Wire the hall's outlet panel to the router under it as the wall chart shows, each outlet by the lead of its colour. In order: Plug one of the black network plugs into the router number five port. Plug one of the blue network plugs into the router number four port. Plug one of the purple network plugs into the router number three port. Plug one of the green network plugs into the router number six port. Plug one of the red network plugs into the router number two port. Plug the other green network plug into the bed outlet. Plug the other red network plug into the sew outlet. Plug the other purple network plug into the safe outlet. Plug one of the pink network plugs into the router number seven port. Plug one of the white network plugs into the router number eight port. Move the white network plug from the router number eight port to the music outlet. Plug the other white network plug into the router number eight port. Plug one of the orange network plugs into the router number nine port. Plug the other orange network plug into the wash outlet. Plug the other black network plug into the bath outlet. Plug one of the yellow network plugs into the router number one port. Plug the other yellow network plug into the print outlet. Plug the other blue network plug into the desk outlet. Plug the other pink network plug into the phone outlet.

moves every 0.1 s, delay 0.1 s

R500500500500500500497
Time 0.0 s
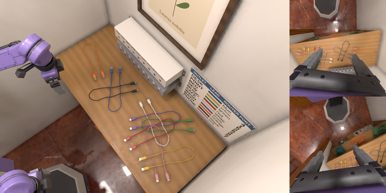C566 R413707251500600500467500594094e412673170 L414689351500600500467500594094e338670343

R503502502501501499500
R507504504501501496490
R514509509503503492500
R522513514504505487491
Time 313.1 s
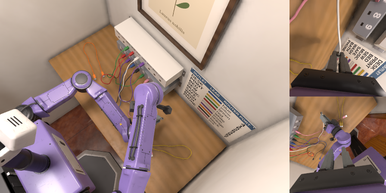C566 R493705319483599500498500400027e485662238 L520770339565553555519419555012e426722369

L485498531517482498500
L481501540516481499500e503507496
L478502545516481500500e500511500
L476503547517481501500e498512502
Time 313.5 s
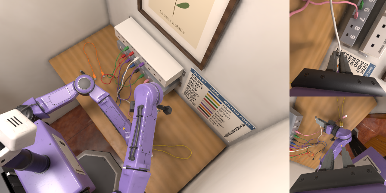C566 R493705319483599501498500400027e485662238 L515769350552538577506409540012e430722364

L476503548517481501500e497512503
L476503547517481501500e499513501
L477504546517481502500e498517501
L482505544517482502500
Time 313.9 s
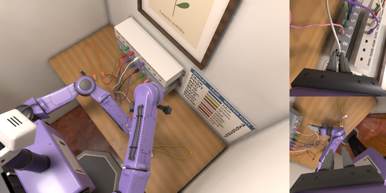C566 R493705319483599501498500400027e485662238 L507770367533520592499402522012e429726365

L489507541516482503500
L499510534513486502500
L506511527509490502500
L509509518505495501500
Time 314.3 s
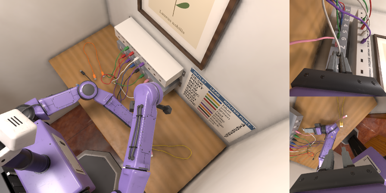C566 R493705319483599500498500400027e485663238 L504773381513503599499400503012e430733362

L507506511
L504504506
hold
hold
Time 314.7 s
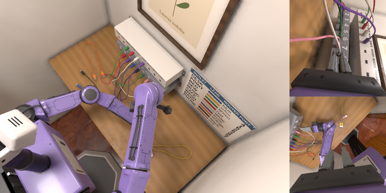C566 R493705319483599500498500400027e485663238 L507775385510500599500400500012e433735357

hold
L502500502
L503500504500499500500
L505501506
L506501506500500500500
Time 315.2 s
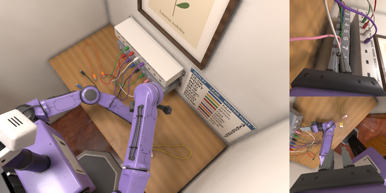C566 R493705319483599500498500400027e485663238 L507775386510500599500400500012e433735357

L507501506
L507500505
L506500505
L507501507
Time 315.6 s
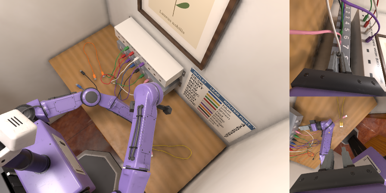C566 R493705319483599501498500400027e485663238 L510775387510500600500400500012e434736354

L507501507
L506501506
hold
hold
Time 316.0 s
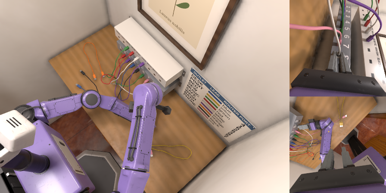C566 R492705319483599501498500400027e485663238 L511775388509500600500400500012e435736352

hold
hold
hold
L504501505
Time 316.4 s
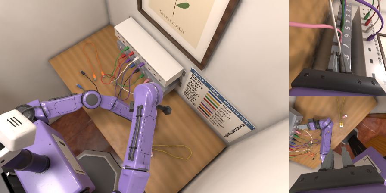C566 R493705319483599501498500400027e485663238 L512775389509500600500400500012e435736352

L507501507500502500500
L510501510
L513502513500503500500
L513502514
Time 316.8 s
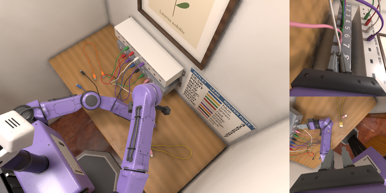C566 R492705318483599501498500400027e485663238 L512775389510500600500400500012e435737351

L512502513500504500500
L508502510499503500500
L505502507500501500500
L502502504500500500500e496500507
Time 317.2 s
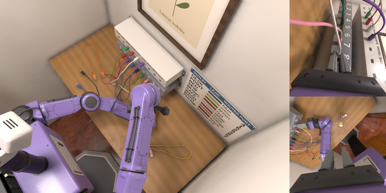C566 R491704318483599501498501400027e485663238 L512775390511500599500400500012e435737350

L499501501500499500500
L499501501
hold
hold
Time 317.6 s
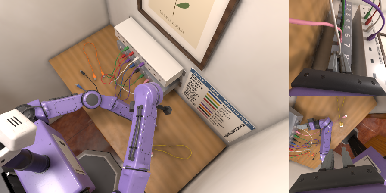C566 R493705319483599501498500400027e485663238 L512775390510499600500400499012e435737352

hold
hold
L500501502499502500500
L500501503499505500500
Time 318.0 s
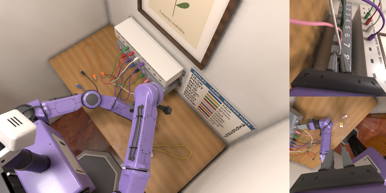C566 R493705319483599501498500400027e485663238 L512775390510499599500400499012e435737353

L503501505499506500500
L505502508499506501500
L508502511500505500500
L511501513500505500500
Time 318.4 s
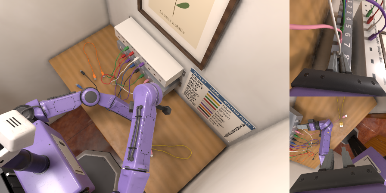C566 R492705319483599501498500400027e485663238 L512775390516500599500400500012e433735355

L509501512500503500500
L506501509
L502502506500500500500
L499502503500499500500
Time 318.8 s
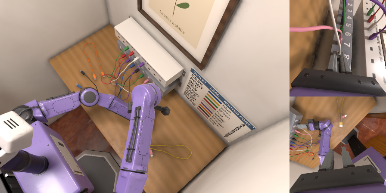C566 R492705318483599501498501400027e485663238 L512775390518500598500400500012e433734356

hold
hold
L500501503
hold
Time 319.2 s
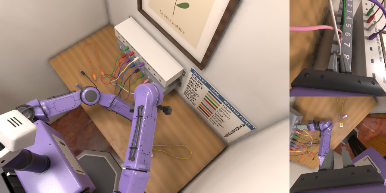C566 R493705319483599501498500400027e485663238 L512775390517499599500400499012e433734356

hold
L501501502499497500500
L501501502499494500500
L502501502500490500500
